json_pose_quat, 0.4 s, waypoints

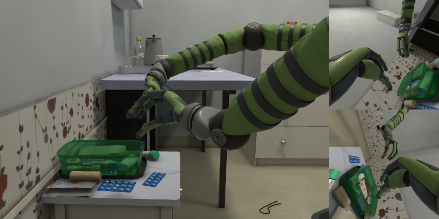R 849 -182 621, 63 43 -65, -33 90 29, 32, tips 15 17 147, 24 64 144, 6 65 143. L 800 24 638, 79 -39 -47, -14 63 -76, 40, tips 15 -13 147, 23 -68 144, 6 -69 144. Camera 730 723 808, 2 -98 -19, -100 -2 0
{"right": {"position": [0.849, -0.182, 0.621], "rotation": [0.369, -0.100, 0.902, 0.199], "gripper": 0.032, "thumb": [0.015, 0.017, 0.147], "index": [0.024, 0.064, 0.144], "middle": [0.006, 0.065, 0.143]}, "left": {"position": [0.800, 0.024, 0.638], "rotation": [0.375, -0.248, 0.820, -0.353], "gripper": 0.040, "thumb": [0.015, -0.013, 0.147], "index": [0.023, -0.068, 0.144], "middle": [0.006, -0.069, 0.144]}}

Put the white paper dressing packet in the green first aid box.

{"right": {"position": [0.841, -0.185, 0.646], "rotation": [0.368, -0.102, 0.902, 0.201], "gripper": 0.033, "thumb": [0.015, 0.016, 0.147], "index": [0.023, 0.064, 0.144]}, "left": {"position": [0.800, 0.024, 0.637]}}
